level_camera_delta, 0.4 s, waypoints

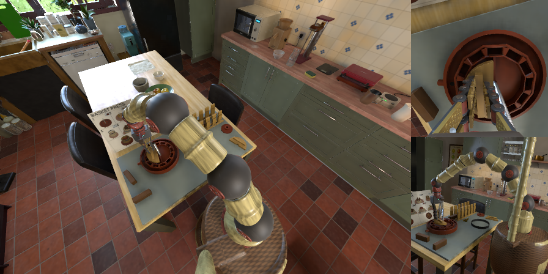R -345 788 450, 4 99 -10, 91 0 41, 13. Base. Camera 911, 0 82 57, 100 -1 0

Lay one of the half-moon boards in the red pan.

R504519502500500500487 B500500500
